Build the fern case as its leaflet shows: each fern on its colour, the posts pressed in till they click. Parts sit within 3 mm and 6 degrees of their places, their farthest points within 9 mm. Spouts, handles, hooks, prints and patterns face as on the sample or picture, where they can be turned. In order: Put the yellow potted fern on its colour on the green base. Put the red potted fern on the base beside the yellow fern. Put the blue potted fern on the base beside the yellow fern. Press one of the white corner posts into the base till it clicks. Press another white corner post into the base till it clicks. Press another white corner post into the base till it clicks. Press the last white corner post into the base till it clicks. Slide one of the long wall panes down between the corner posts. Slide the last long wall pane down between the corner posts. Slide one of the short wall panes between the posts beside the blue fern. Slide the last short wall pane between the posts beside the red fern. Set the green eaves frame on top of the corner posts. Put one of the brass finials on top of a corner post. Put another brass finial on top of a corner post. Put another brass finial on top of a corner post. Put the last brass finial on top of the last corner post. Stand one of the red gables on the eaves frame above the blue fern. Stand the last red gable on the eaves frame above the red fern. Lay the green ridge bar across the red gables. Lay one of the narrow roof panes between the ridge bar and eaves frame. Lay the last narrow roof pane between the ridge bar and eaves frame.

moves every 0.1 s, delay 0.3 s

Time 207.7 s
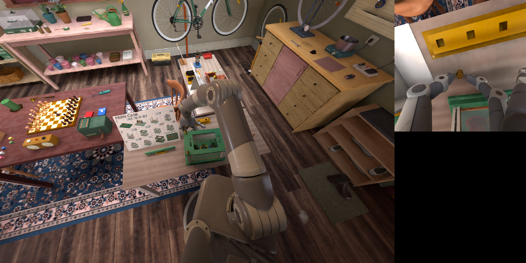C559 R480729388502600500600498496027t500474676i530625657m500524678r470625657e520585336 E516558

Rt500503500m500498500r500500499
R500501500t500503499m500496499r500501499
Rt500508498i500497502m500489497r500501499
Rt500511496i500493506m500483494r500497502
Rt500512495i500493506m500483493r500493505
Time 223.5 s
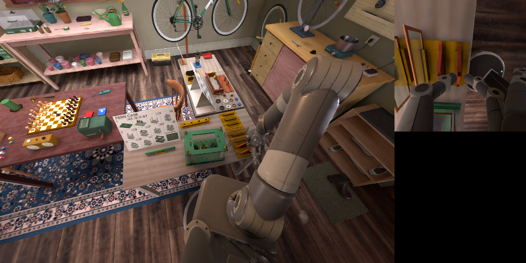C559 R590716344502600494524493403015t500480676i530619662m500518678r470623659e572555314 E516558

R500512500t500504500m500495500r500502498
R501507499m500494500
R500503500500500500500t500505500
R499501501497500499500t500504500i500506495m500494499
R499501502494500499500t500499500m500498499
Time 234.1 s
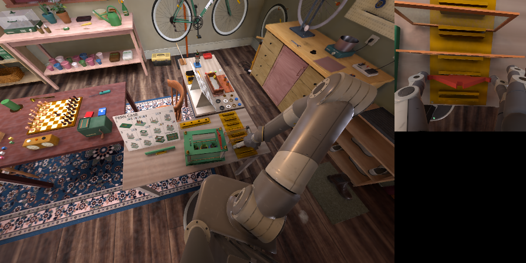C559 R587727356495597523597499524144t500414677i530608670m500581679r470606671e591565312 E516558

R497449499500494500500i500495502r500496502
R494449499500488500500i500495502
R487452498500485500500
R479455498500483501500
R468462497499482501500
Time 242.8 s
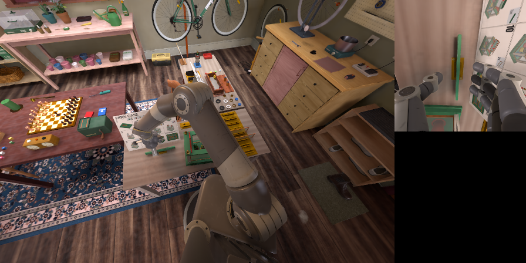C559 R424715346497599510475490596061t500449676i530534679m500534678r470533678e493576320 E516558

Rt500512500i500496500m500496500
Rt500513500
Rt500509500
Rt500502499i500498499m500498499r500498499
Rt500503500i500500499m500500499r500499500
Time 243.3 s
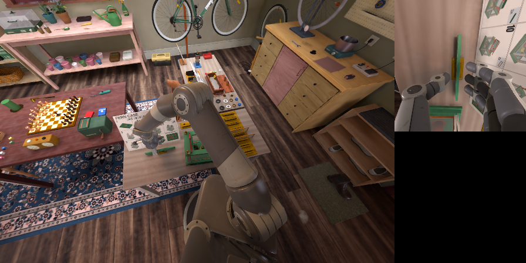C559 R424715346497599510475490596030t500467676i530520679m500520678r470521678e493576320 E516558

R503504501500500499500t500503499i500499499m500499499
R507509502t500507498i500498499m500498499r500497499
R508514502t500510497i500496499m500496499r500495498
R507518501t500509497i500495499m500495499r500495498
R504520500t500497501i500502501m500502501r500502501
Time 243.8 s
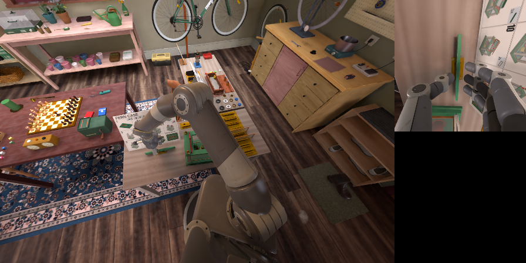C559 R424716347497599510475490596020t500475676i530518678m500518677r470519678e493577320 E516558

R501521500t500496502i500504501m500504501r500504501
R500518500r500504501
R500513500500500500500i500499501m500499501r500499501
R500507500t500503501i500496501m500496501r500496501
R500503500i500495500r500495500
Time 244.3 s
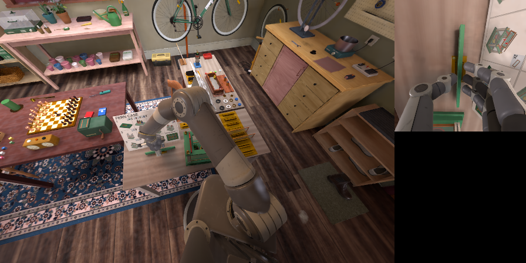C559 R427726347498599510475490596013t500480674i530517678m500517677r470517677e491582322 E516558

Rt500504501i500494500m500494500r500494500
R501500500t500505500i500494500m500494500r500494500
Rt500505500i500494500m500494500r500495500
Rt500503499i500498499m500498499r500498499
Rt500511495i500494497m500494497r500494497
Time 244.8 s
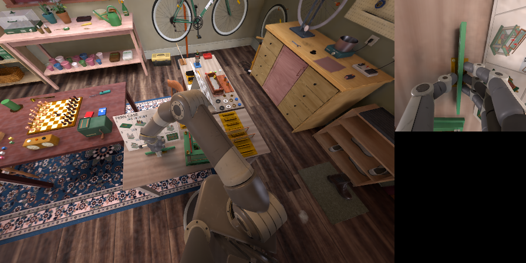C559 R427730347498600510475490596009t500482676i530514678m500514679r470513678e490585322 E516558

Rt500519491i500490495m500490495r500490495
Rt500523488i500488494m500488494r500488494
R500493499t500522489r500488495
R500485499t500522489i500488495m500488495e506491500
R500474500e510484498
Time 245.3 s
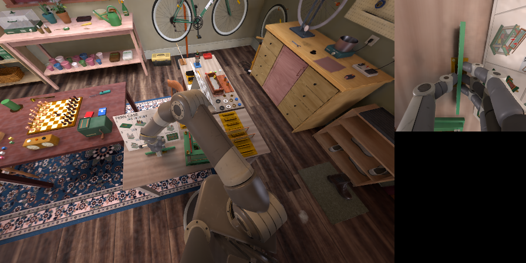C559 R427730347498599510475490596003t500484676i530511678m500511678r470511678e490585322 E516558

R500464500e512477495
R500455500e514472493
R500450500e516470492
R503449500500501499500e517469490
R507449500500502499500
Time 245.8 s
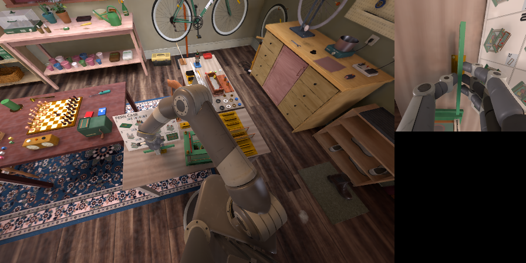C559 R427719347498599510475490596003t500485675i530511678m500511678r470511678e494578321 E516558

R514451499
R522454500499502500500
R530460500499502500500
R538466501
R542471500500502499500
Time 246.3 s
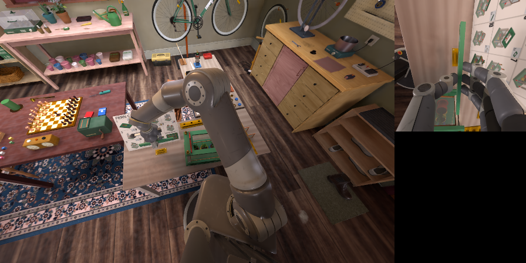C559 R431692347498599511477489597003t500485675i530511678m500511678r470511678e504560315 E516558

R545474500
R547478500499502500500
R549482501499502500500e534480481
R550486501499502499500e531483480
R551488500e527484477
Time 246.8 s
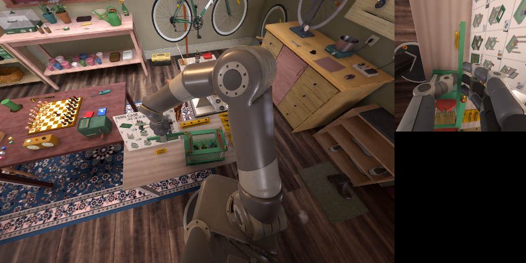C559 R451673347498599511480489597002t500485675i530511678m500511678r470511678e522543304 E516558

R551492500500502499500e524485476
R551495500
R552499500499502500500
R552501500499502500500
R549504501
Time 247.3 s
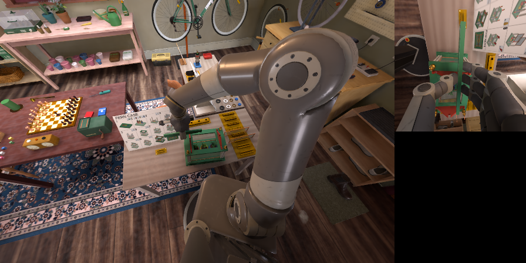C559 R479665347499599511483489598002t500485675i530511678m500511678r470511678e538533292 E516558

R543507501500502499500
R528511500
R513513500
R504510500
R500504500
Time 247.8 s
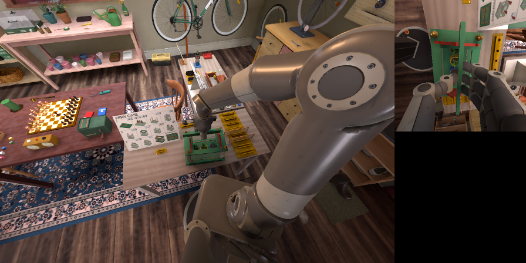C559 R506667347499599510487490599002t500485675i530511678m500511678r470511678e546529282 E516558

hold
R500500500
hold
hold
hold
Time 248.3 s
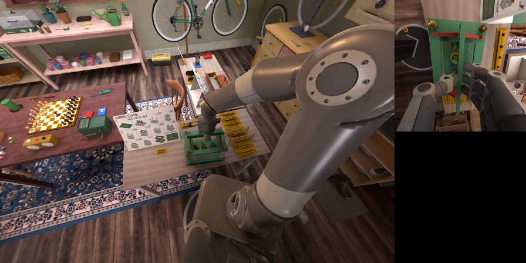C559 R509671347499599510487490599002t500485675i530511678m500511678r470511678e547530284 E516558

R500504500499500500500
R500508500
R500509501499501501500
R500508500
R501507499500500500500
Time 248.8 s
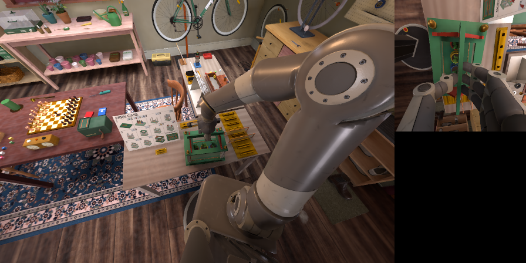C559 R509672347500600510487490599002t500485675i530511678m500511678r470511678e548530286 E516558

R500507500
R500508500
R500507500
R500504500
hold
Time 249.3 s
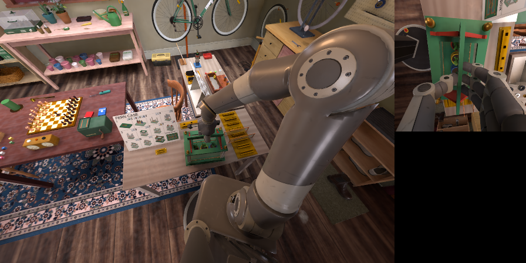C559 R509676347499600509488491599002t500485675i530511678m500511678r470511678e548532290 E516558

hold
Rt500517492i500491496m500491496r500491496
R500501500t500506498i500497499m500497499r500497499
Rt500499500i500501500m500501500r500501500
R500501500t500498500i500502500m500502500r500502500
Rt500497500i500503500m500503500r500503500
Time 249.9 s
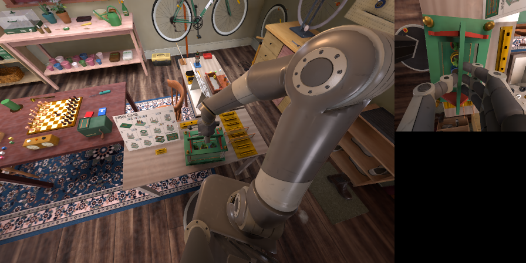C559 R509678347499600509488491599003t500485675i530511678m500511678r470511678e548533291 E516558

R501498500t500496500i500504500m500504500r500504500
R501491500t500495500i500506500m500506500r500506500
R501483500t500497500
R503472501t500499500
R509466505500499500500
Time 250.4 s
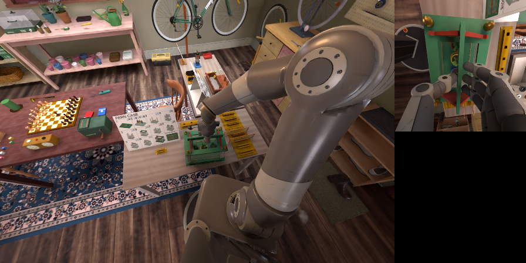C559 R509678347499600509488491599011t500480676i530515678m500515678r470515678e548533291 E516558

R522473513500498500500
R535487520
R541504524500499501500t500504499i500498499m500498499r500498499e521506511
R541516524500499500500t500503500i500498500m500498500r500498500e525511521
R540521524500499500500t500504498i500498499m500498499r500498499e523514524
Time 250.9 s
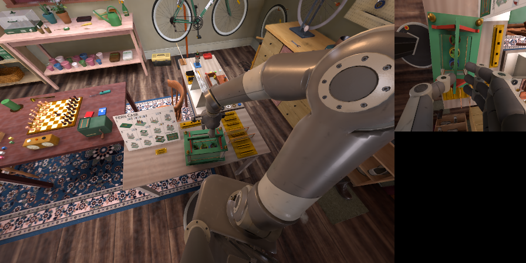C559 R516664351499600510486490599017t500478676i530519678m500519678r470519678e549528280 E516558

R540523523500498500500t500508497i500495499m500495499r500495499e522515524
R540523523t500501500i500499500m500499500r500499500e523516522
R541522523501499499500t500503500i500499500m500499500r500499500e523517521
R540522523501498499500t500496502i500502501m500502501r500502501
R539522523
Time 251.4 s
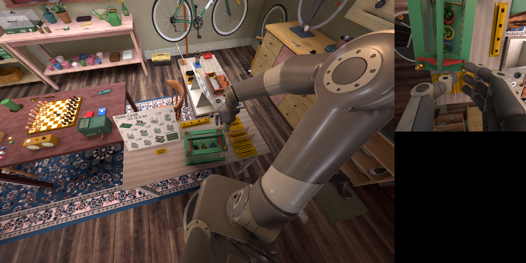C559 R539674364498600509483491598007t500484674i530515677m500515677r470515677e562534290 E516558

R539523523501499500500
R539524522501499500500
R535529520501499500500
R530534518501499499500
R522538513501499499500
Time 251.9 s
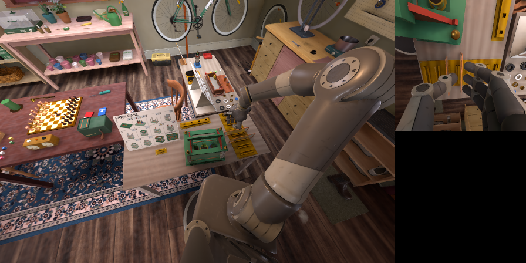C559 R561686377497600509481491598012t500481676i530517678m500517678r470517678e575546302 E516558

R513538508501499500500
R506530503501499500500
R501519501
R499509500
hold
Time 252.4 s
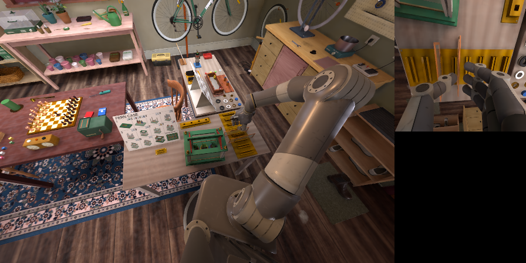C559 R573706384497600509479490597012t500481676i530517678m500517678r470517678e585561313 E516558

hold
hold
hold
R502508501501499500500
R505515502502499499500
R504520502
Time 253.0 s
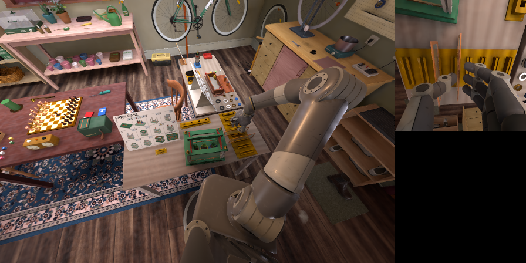C559 R573709384497599510478490597012t500481676i530517678m500517678r470517678e585564315 E516558

R501522501
R500521500
R500516500t500504500i500496500m500496500r500496500
R501509500t500505500i500495500m500495500r500495500
R500503500t500505500i500495500m500495500r500495500
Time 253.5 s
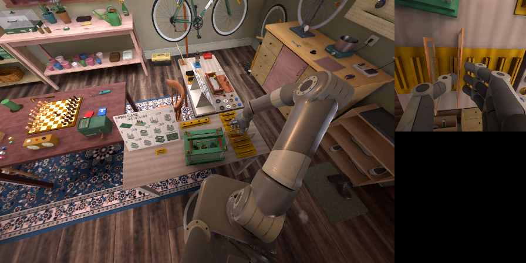C559 R575719385498599512477488597012t500481676i530517678m500517678r470517678e585569319 E516558

Rt500505500i500495500m500495500r500495500
Rt500505500i500495500m500495500r500495500
Rt500501500i500498500m500498500r500498500
Rt500505498i500498499m500498499r500498499
Rt500510495i500496497m500496497r500496497
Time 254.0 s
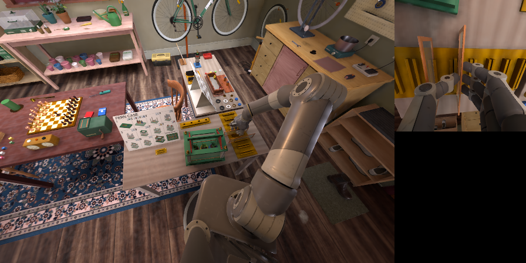C559 R575722385498599512478488597001t500486676i530511678m500511678r470511678e585572321 E516558

Rt500513494i500494497m500494497r500494497
R500498500
R500491500i500493498m500493498r500493498
R500483499t500512495
R500473499e505485486
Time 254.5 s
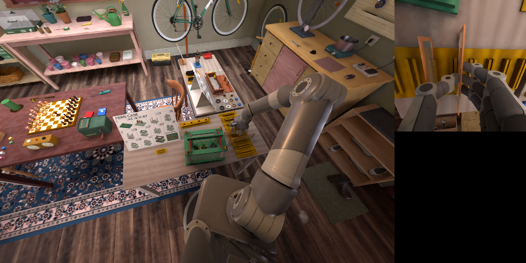C559 R575722385498599512478488597000t500488675i530510678m500510678r470510678e585572321 E516558

R500464500e505480482
R500455500e501474478
R500449499e498471475
R499446499
R498445499499500501500
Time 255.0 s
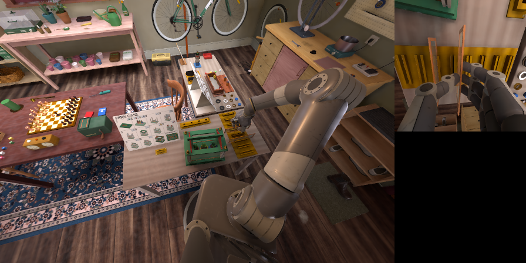C559 R575708385498599512478488597000t500488676i530509678m500509678r470509678e586565316 E516558

R494447495498501500500
R488449491497501500500
R479454484497501500500
R472461477498502500500
R466470472498502500500
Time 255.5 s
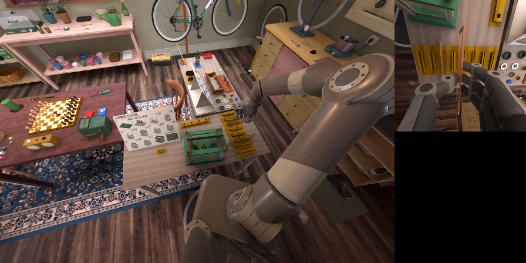C559 R573679383499599511478489597000t500488676i530509678m500509678r470509678e582549301 E516558

R462478469497502500500
R460485467
R458489467498501500500
R458493466497502500500
R457497465497502500500
